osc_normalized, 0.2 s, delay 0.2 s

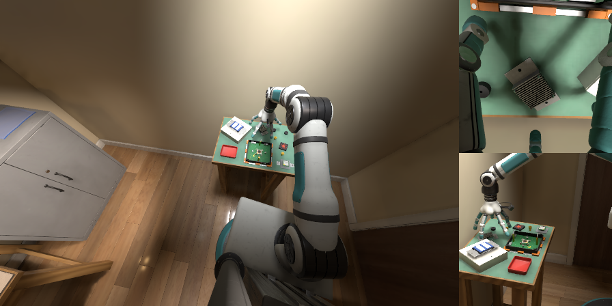R 698 204 56, -4 3 -100, 67 74 -1, 158, tips 0 -89 147, 110 -36 132, 52 71 147, -52 71 147, -111 -36 131. Camera 8 209 834, 48 16 -86, 31 -95 0

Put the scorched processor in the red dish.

[-0.003, -0.004, 0.010, 0.000, 0.000, 0.000, -1.00, 0.000, 0.037, 0.001, -0.007, 0.000, 0.008, -0.014, -0.018, 0.001, 0.014, -0.022, 0.000, 0.000, 0.000, 0.000]
